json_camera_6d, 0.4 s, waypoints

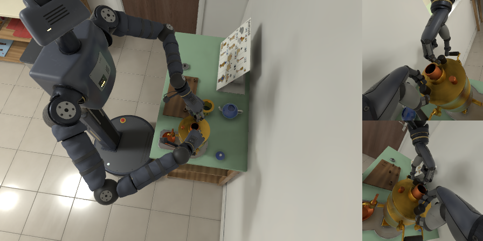R 58 95 1118, 9 24 97, 52 -84 16, 29, tips 15 25 124, 24 70 126, 6 69 125, -10 40 62, -21 40 56. L 74 -19 1169, 13 53 84, -72 -53 45, 28, tips 14 -25 124, 24 -69 125, 6 -69 125, -10 -41 59, -22 -41 53. Base. Camera 1313, 1 -40 -92
{"right": {"position": [0.058, 0.095, 1.118], "rotation": [-0.849, -0.488, 0.203, 0.521, -0.838, 0.164], "gripper": 0.029, "thumb": [0.015, 0.025, 0.124], "index": [0.024, 0.070, 0.126], "middle": [0.006, 0.069, 0.125], "ring": [-0.010, 0.040, 0.062], "little": [-0.021, 0.040, 0.056]}, "left": {"position": [0.074, -0.019, 1.169], "rotation": [-0.683, 0.663, -0.307, -0.719, -0.533, 0.447], "gripper": 0.028, "thumb": [0.014, -0.025, 0.124], "index": [0.024, -0.069, 0.125], "middle": [0.006, -0.069, 0.125], "ring": [-0.010, -0.041, 0.059], "little": [-0.022, -0.041, 0.053]}, "base": [0.000, 0.000, 0.000]}

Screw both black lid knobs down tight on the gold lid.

{"right": {"position": [0.061, 0.094, 1.117], "rotation": [-0.991, 0.115, -0.064, -0.126, -0.971, 0.202], "gripper": 0.029, "thumb": [0.015, 0.025, 0.124], "index": [0.024, 0.068, 0.125], "middle": [0.006, 0.068, 0.125], "ring": [-0.010, 0.041, 0.063], "little": [-0.021, 0.040, 0.057]}, "left": {"position": [0.075, -0.018, 1.168], "rotation": [-0.075, 0.912, -0.404, -0.977, 0.013, 0.211], "gripper": 0.029, "thumb": [0.014, -0.025, 0.124], "index": [0.024, -0.068, 0.125], "middle": [0.006, -0.069, 0.125], "ring": [-0.010, -0.041, 0.059], "little": [-0.021, -0.041, 0.053]}, "base": [0.000, 0.000, 0.000]}
